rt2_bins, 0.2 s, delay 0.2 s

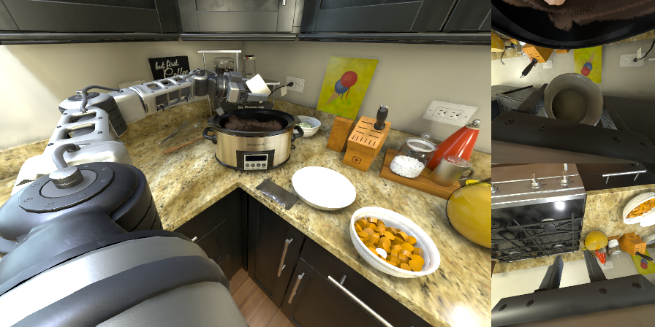R 390 -339 284, 68 19 -71, -27 96 0, 40. L 533 553 281, 93 -32 -17, 36 90 26, 86. Base. Head 52 36. Camera 94 69 439, 50 64 -59, 79 -62 0

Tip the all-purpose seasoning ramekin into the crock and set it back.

0 128 128 128 128 128 128 163 129 126 128 143 124 125 88 128 128 128 128 128
